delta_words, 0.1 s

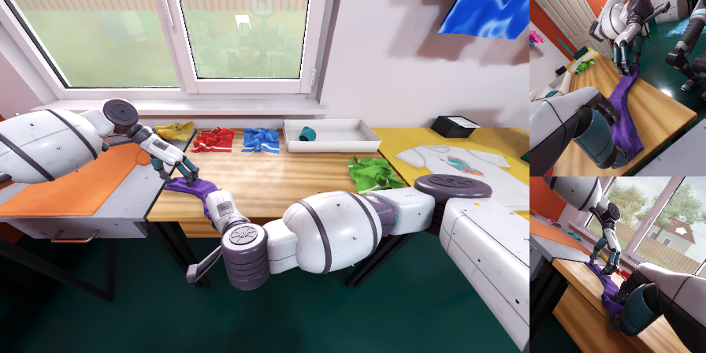R -136 447 325, -21 87 45, -34 -50 80, 14, tips 22 37 153, 30 72 155, 6 72 154. L -313 439 470, 0 100 1, -99 0 13, 60, tips 21 -18 153, 30 -99 155, 5 -98 154. Base. Head 0 42. Camera 1222, 0 67 74, 100 0 0

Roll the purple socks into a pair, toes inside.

R right 2 down 1 near 3 tipaway 3 tipleft 1 close 10t499505500i500493500m500495500 L down 3 tipaway 0 open 2t499500500i500499500m500500500 B500500500
